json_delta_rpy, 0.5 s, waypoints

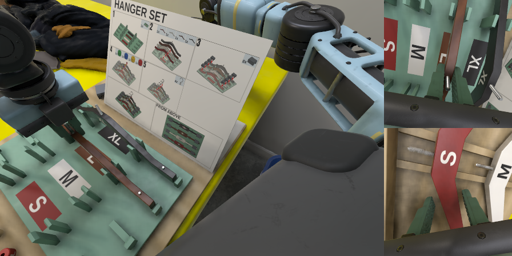R 723 -475 32, 18 -17 -97, 72 -65 25, 46. L 535 48 120, 9 4 -100, 35 -94 -1, 13. Base. Head -34 52. Camera 216 -42 413, 51 -34 -79, -56 -83 0

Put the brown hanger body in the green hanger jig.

{"right": {"position": {"x": 0.8, "y": -0.5, "z": -1.0}, "grip": 0.05}, "left": {"position": {"x": 0.4, "y": 0.2, "z": -3.3}, "rotation": {"roll": 0.1, "pitch": -0.5, "yaw": 0.0}, "grip": 0.33}, "base": {"forward": 0.1, "left": 0.0, "turn_left": 0.0}}
